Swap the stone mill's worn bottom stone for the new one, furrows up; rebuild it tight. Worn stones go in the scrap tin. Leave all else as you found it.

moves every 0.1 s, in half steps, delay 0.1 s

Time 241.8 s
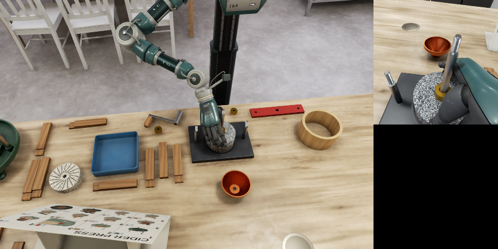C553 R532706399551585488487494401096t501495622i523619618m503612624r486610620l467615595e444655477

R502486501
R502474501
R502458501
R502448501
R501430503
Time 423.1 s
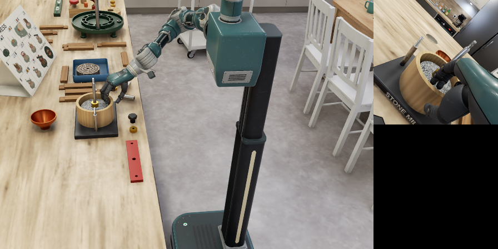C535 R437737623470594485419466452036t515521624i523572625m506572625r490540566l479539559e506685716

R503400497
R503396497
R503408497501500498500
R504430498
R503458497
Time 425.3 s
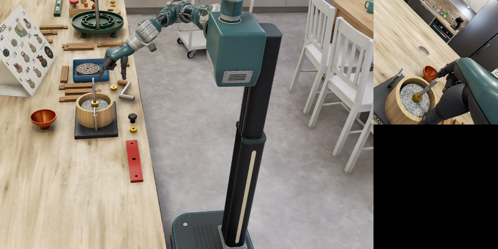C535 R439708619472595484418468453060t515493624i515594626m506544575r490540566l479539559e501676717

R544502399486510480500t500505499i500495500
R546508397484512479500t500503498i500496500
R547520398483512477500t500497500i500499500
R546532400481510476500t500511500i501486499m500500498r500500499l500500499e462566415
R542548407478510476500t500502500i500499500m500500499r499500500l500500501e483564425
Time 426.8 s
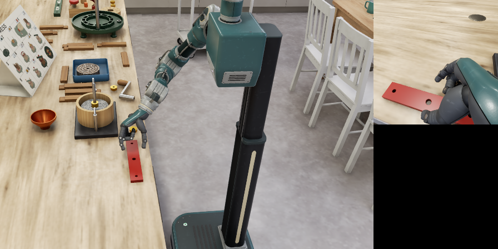C535 R466747557512580441402500480039t515509625i515584626m506544574r490540566l479539560e496723672

hold
hold
hold
hold
R499510504
R497520510500498500500
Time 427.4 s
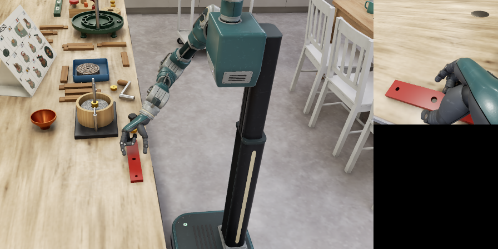C535 R467750555512579440402500481039t515509625i515584626m506544574r490540566l479539560e498725671

R498530512
R499530507
R502528501
R503522500
R503512497
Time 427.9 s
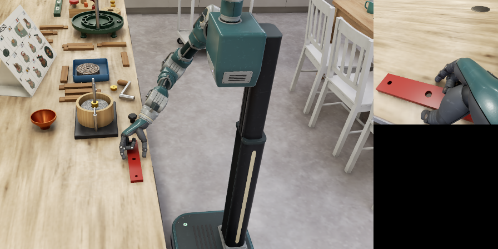C535 R466757557513579440402500480039t515509625i515584626m506544574r490540566l479539560e500725673

hold
R501500498
hold
Rl501499500
hold
R503502497
Rl500500499
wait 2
Rt500504500i500495500
Rt500510500i500489500
Rt500510500i500489500
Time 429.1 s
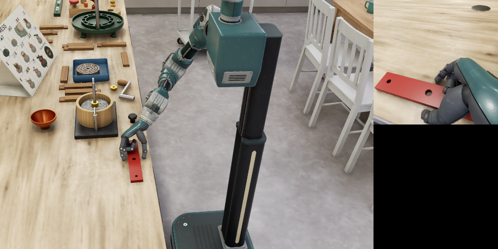C535 R466758557512579440402500480037t515511625i515583626m506544574r490540566l479539559e501725673

Rt500510500i500488500
Rt500508500i500494500
Rt500501499i500496499
Rt501509498i501489498m500500498r500501498l500501499
Rt501516496i502481495m500500497r500500497l500500497
Rt501519496i502479495m500500497r500500497
Rt501520495i502478494m500500497r500500497l501500497
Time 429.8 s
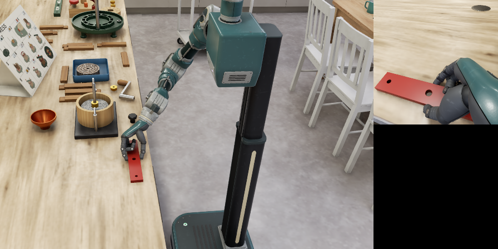C535 R466758557512579440402500480024t515520624i516574626m506544573r490540565l479539558e501725673

Rm500500497r500500497
Rm500500497r500500497l501501498
Rm500500497r500500497l500500498
R502492501
R499474504m500500497r500501497l500500498e485488508
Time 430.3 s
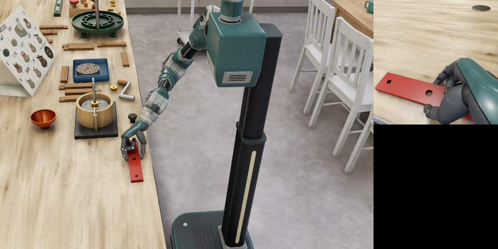C535 R466758557512579440402500480023t515520624i515573625m506544568r491540560l479540554e501725673

R490450512t502517497i502482496m500500497l500501498e473478516
R479428527t503519496i503480495e465466528
R472414539t503520496i503479495m500501497r499501498e463458537
R468408544l500501499e463450540
R469408542r499501499e465448538
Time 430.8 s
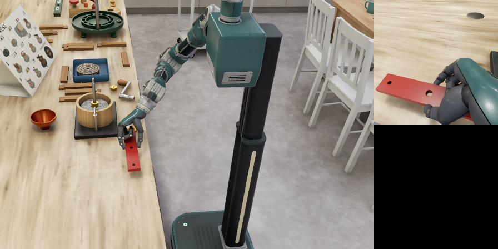C535 R462746562512579440402500480024t514520624i515573625m506544564r490541557l479540552e495720678

R469412542e466446540
R469412542e468444538
R468412544e470440538
R465414547e476438540
R462418551e485436542
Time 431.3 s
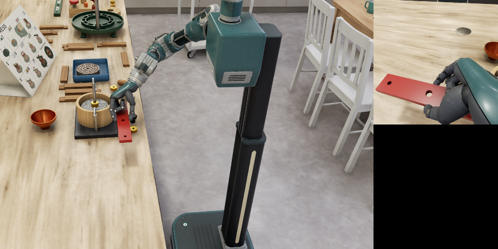C535 R454723574512579440402500480024t514519624i515573625m506545563r490542556l478541551e487706688

R456428557e494436547
R453438562e504438554
R447452568e514442554
R442462574e523446553
R441476579e529454549
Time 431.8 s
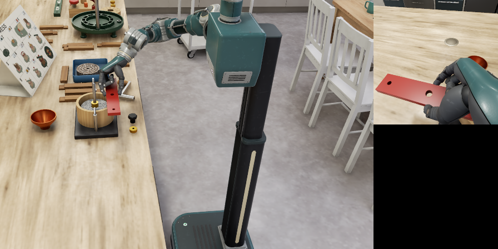C535 R442706589512579439402500480024t514519624i515573625m506545563r490542556l478541551e486691700

R440486580e532458546
R441494579500502500500
R444496575
R451498564
R465498547
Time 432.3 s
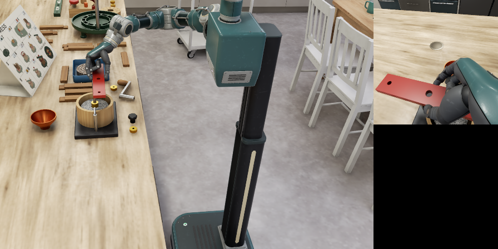C535 R426703610512579439402500481024t514519624i515573625m506545563r490542556l478541551e493681710

R481498526
R495498509
hold
hold
hold
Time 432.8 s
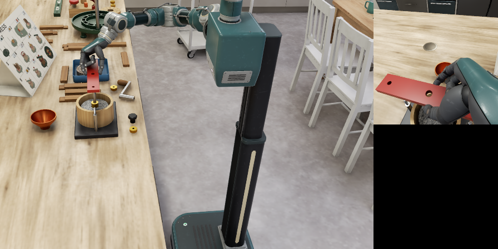C535 R420703617512579439402500481024t514519624i515573625m506545563r490542556l478541551e494680712

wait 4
R500502503497500500500
R495508509493500499500
R495516509t504521495r500501499
R499522504
R504524498
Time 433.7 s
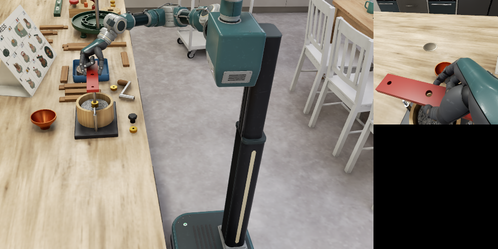C535 R419705618512577437402500481024t515519624i515573625m506545563r490542556l478541551e496680712

R504524495
R503524497
R503524497
R503524500
R503526500
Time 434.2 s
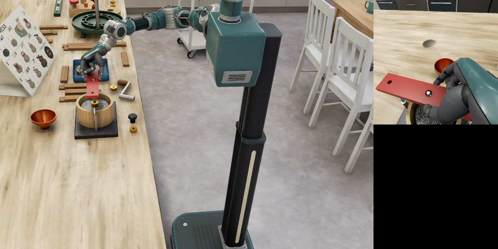C535 R420712618512577437402500481024t516519624i515572625m506545563r490543556l478541551e496682712

R503532497t499521495
R501524496
R503524497
R503522497
R501522498
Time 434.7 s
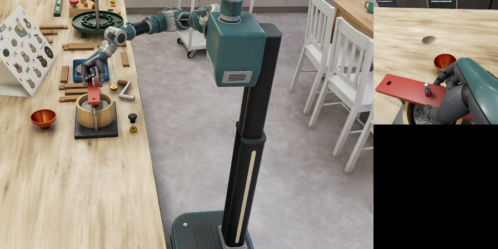C535 R420719618512577437402500481024t514519624i515572625m506545563r490543556l478541551e497685712

R501520498t503521496
R501512498
hold
hold
hold
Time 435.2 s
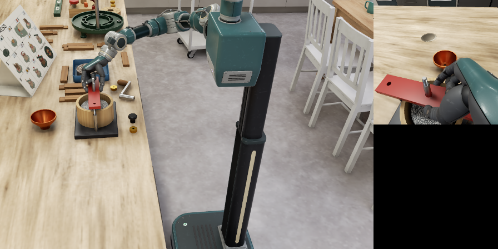C535 R420723618512577437402500481025t514518624i515572625m506545563r490543556l478541551e498686711

R503502497t504522495i502481495
R500508497499502502500
R500512497
R501512498
R500512497
R500512497
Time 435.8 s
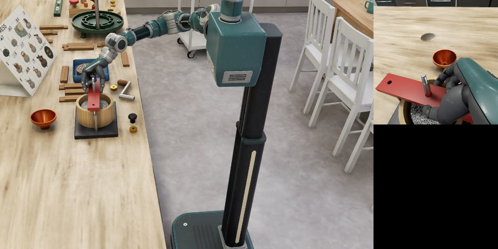C535 R420725618511577437402499481025t516518624i514571625m506545563r490543556l478541551e498687711

hold
hold
R501500496
hold
R503498497
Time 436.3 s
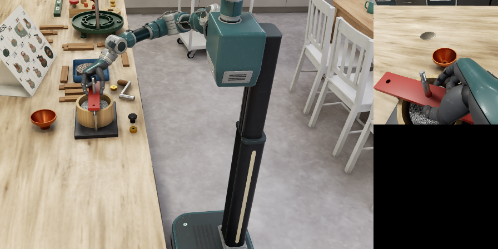C535 R419727618512577437402500481025t515518624i514571625m506545563r490543556l478541551e498688711

R503504497
R501512498
R501518498
R501520498
R503518497t502522495
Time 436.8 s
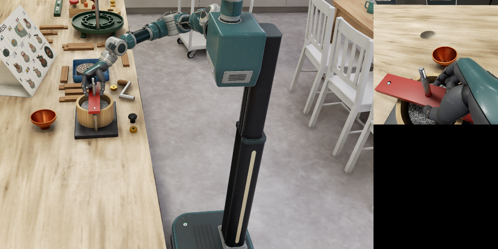C535 R419730618511577437402499481025t515518624i514571625m506545563r490543556l478541551e498689710

R501516496
hold
R501502498
hold
hold
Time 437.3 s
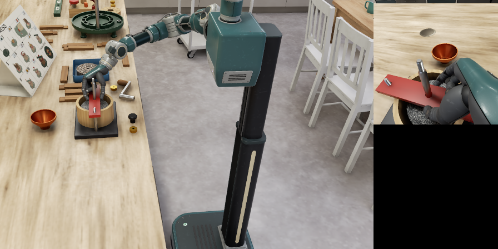C535 R419733618512577437402500481025t514518624i514571625m506545563r490543556l478541551e498690710

R501500498t502517497i502487497
Rt501506499i501495499
Rt500499500i500501500
Rt500499500i500501500
Rt500499500i500502500
Rt500499500i500502500
Rt500496500i500507500m500499502r500499501l500499501
Rt500491500i500511500m500499506r500497503l501497503
Rt501493500m500498507r500498506l500498506
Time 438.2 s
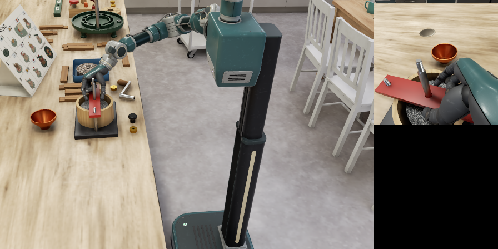C535 R419733618511577437402499482031t514514624i514575625m506545563r490542556l478541551e498690710

Rt501498500i501505500m500499507r500499504l500499506
Rm500500506r500500503l500500506
R503500497r500501504l500501507
Rr500500504l501500506
Rl500501506
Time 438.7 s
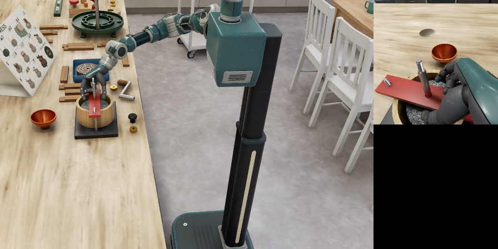C535 R419733618511577437402499482040t515509624i515584625m506543573r490540562l479539559e499690710

Rm500500501r500500502l500501503
Rl500501503
hold
R503498497l500500501
R503484497l500499500
R503462497500500500500l500500499
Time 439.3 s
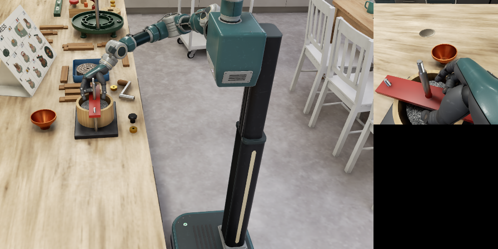C535 R419732618511577437402499482040t515509624i515584625m506543574r490541567l479539564e498690710

R503430497l501499498e494470510
R504408498l501499497e492462512
R504400498l500500498e491462511
R504406498l500500498
R503426497
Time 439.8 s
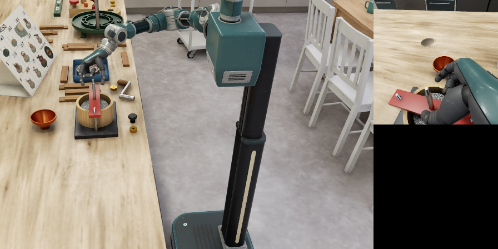C535 R419713618511577437402499482040t515509624i515584625m506543574r490540566l479538561e497683712

R503448497l500500499
R503472497
Rl500501499
hold
hold
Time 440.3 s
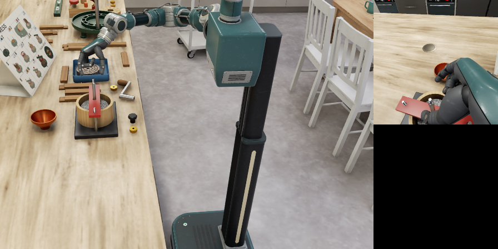C535 R419704618511577437402499482040t515509624i515584625m506543574r490540566l479539560e495680712

Ri500502500
Rt500495500i502507501m499501511
Rt500488500i505512501m499512532
Rt500482499i506517499m499542547
Rt500483498i506512499m501555539
Ri504510498m501550518
Rm501528502
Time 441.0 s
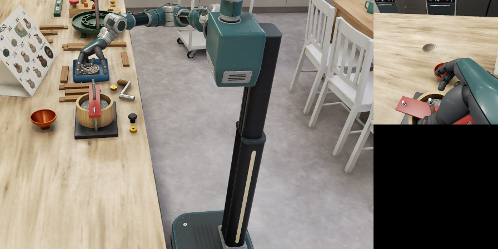C535 R419704618511577437402499482083t515492624i521602625m505578623r490540566l479539560e495680712

Rt500499500
Rm500504500
hold
hold
R511484493504496501500t500505501i500495501m500493500
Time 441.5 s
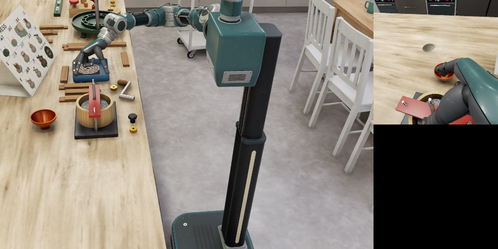C535 R419704618511577437402499482096t515488623i523606624m506606625r490540566l479539560e495680712

R523472488507492501500t500511501i500489501m500488500
R550474475513486503500t500512501i500487501m500489500
R578490464519482506500t500513500i500488500m500488500
R597508454525474508500t500512500i500488500m500488500
R601524452529470509500t500513500i500489500m500488500
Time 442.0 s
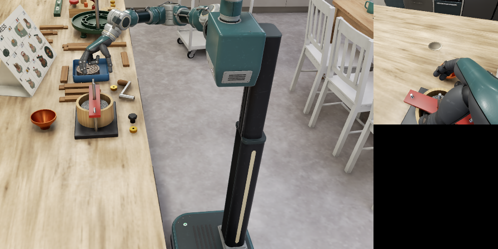C535 R428700614514582445404499473077t515501624i523592625m506593626r490540566l479539560e495678712

R590550456532466512500t500513500i500488500m500488500
R575574461531464513500t500503500i500499500m500499500
R560594467531464516500t500509499i500497500m500496499r500500498l500500499
R552602473528464519500t500501500i500497500m500496500r500500499l501500500
R549606476527466521500t500503500l501500500e497538479
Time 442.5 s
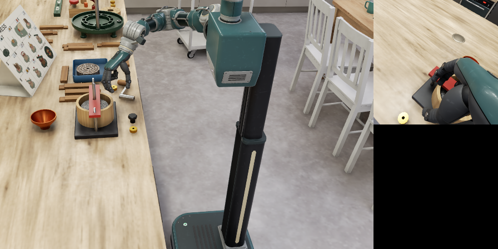C535 R449715605516595473415500447051t515515624i523581626m506581625r490541566l479539559e491683708

R549606476524468521500t500503500m500498500e500538479
R546602476520472520500t501513498i500494499m500495498r500500498l500500498
R542594478517476517500t500501500i500498500m500498500r500500501l499500500
R533572483512482513500t500497500i501500500m501500500l500500501
R523548488506490508500t499493501
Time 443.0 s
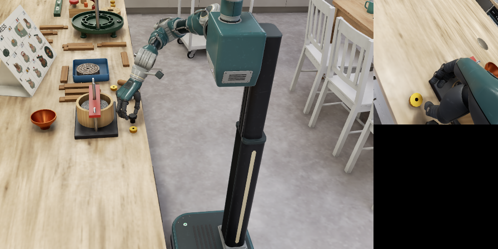C535 R459742600504600496432500426033t516525623i523573625m506574624r490540565l479539558e491694702

R512524495502496504500i500502500
R507508498502498501500m500501500
hold
hold
R501500498
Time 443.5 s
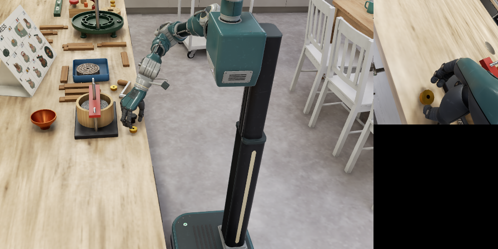C535 R462749599500600500436500423043t515518624i524576625m507576625r490540566l479539560e492698700

hold
R498506499
R496516499
R494524498
R496528499
R498526499
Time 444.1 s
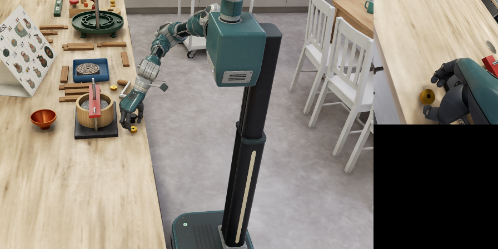C535 R461751599500600500436500423043t515518624i524576625m507576625r490540566l479539560e492699700

R501524498
R503516497
hold
hold
hold
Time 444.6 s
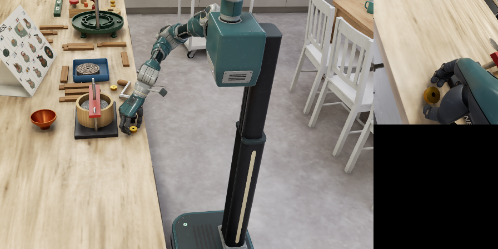C535 R461757599500600500436500423043t515518624i524576625m507576625r490540566l479539560e494701699

hold
hold
R500498500
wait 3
Rt500506500i500494500m500495500
Rt500511500i500489500m500489500
Rt500506500i500498500m500498500r500500499l500500499
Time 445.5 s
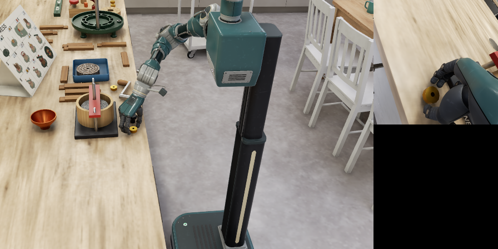C535 R460756600500600500436500423038t515521624i524573625m507574625r490540566l479539560e493700699

Rt502519495i499492498m499492497r500500497l500500498
Rt503531487i498486495m499488494l500500497
Rt504534486i498481495m499483494r500500497
Rt503528489i498482495m500485495r500500497l501501497
Ri498482495m500484495r500500497
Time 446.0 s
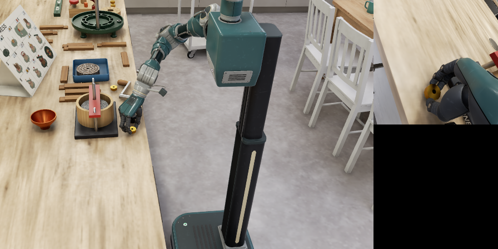C535 R460756600500600500436500423023t516531623i524569625m506568624r490540563l479539557e494700699

Rt503530487r500500497l501501498
Rr500500497l500500498
Rt503529488i498484495m499486494l500500498
R500490497500496500500t502527490i498485496m499487495r500501497l500500498
R497472497500490500500t502526490i498486496l500501498
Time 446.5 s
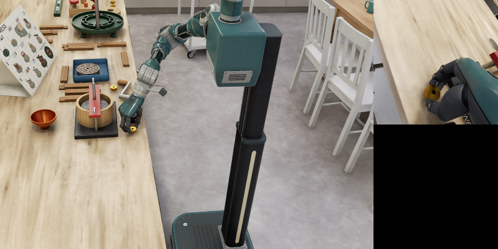C535 R460756600500600500436500423023t515530623i524568625m506567624r490540559l479540553e494700699

R491456495500474500500t502525491m500488496
R485450496500452500500t502524491i498487496r499501499l500501499
R481452494500438500500t503526490i498486495m500487495l500501499
R481454494498434499500t503525491i498486496m499488495r499501499
R482458493498432499500
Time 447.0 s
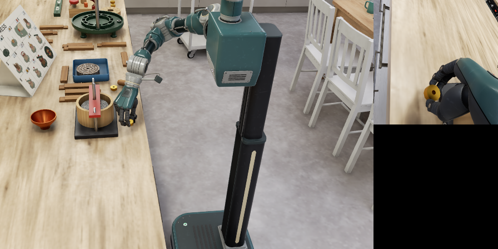C535 R457746599500600500467500406023t515530623i524568625m506568625r490542557l478542551e487691701

R484460494498432499500
R487462494498430499500
R487462494498430499500
R485464493500432500500
R484466494500432500500
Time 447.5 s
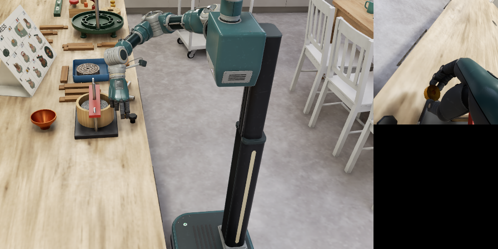C535 R452736598500600500526500403023t515529624i524568625m505567624r490542556l478542551e478684695

R482468493500432500500t502526490m500488495r500501499e457486448
R481470494498432499500e456484441
R480470493500432500500
R477472493500432500500
R474472491499432502500
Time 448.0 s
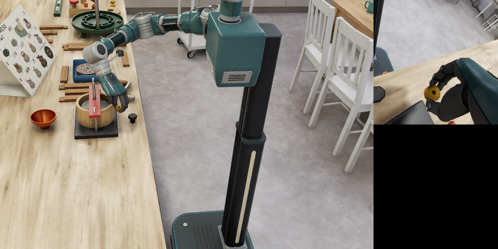C535 R447729596500600500575500434023t515530623i524568625m506567624r490543556l478542551e467681681

R474476491500432500500
R471478491500432500500
R468480491500432500500e470468422
R467482490500434500500t503527490i498485495m500487495e470448422
R465484489500434500500e472432421
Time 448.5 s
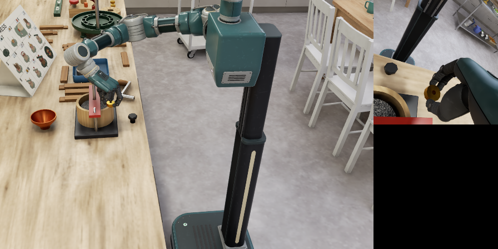C535 R439723594501600499599499488023t515530623i524568625m506567624r490543556l478542551e459676663

R462488489500434500500e478426418
R458490488500432500500e488432416
R455492488499438502500e493452418
R459496486499448502500
R471498491502464501500
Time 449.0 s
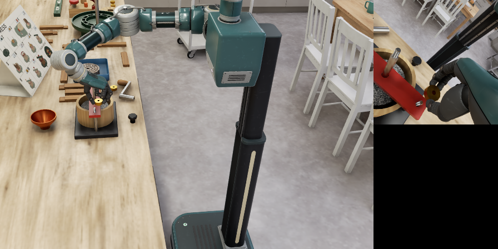C535 R427721591501600499589500546023t515529624i524567625m506567624r490543556l478542551e454659640

R488500495502482501500
R498498499
hold
hold
R504508498501500498500
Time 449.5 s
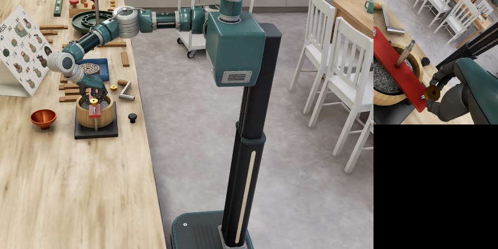C535 R425721591500600500585500553023t515529624i524567625m506567624r490543556l478542551e454659637

R503518497
R503526497503500500500
R501528498
R503526500
R503520500500500500500
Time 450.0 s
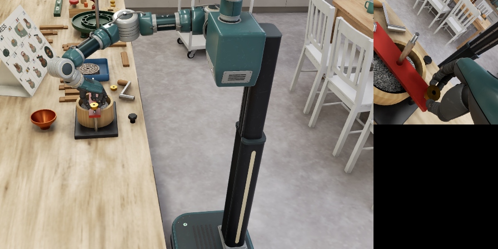C535 R425726591501600502585498553023t515529624i524567625m506567624r490543556l478542551e455662635

R503510500
hold
hold
R501502498500548500500
R501502498502596501500e501516543
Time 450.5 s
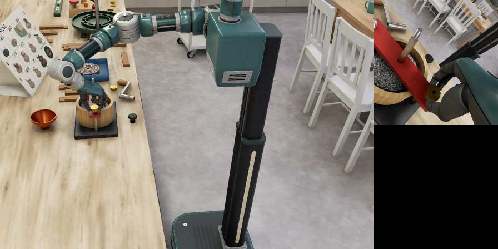C535 R425728591501600501585498552023t515530624i524568625m506567624r490543556l478542551e455663634

R503502500500624500500
R504502498500626500500e504514600
R505502497500626500500
R507502495502626501500e520508625
R508502494500626500500e528506624
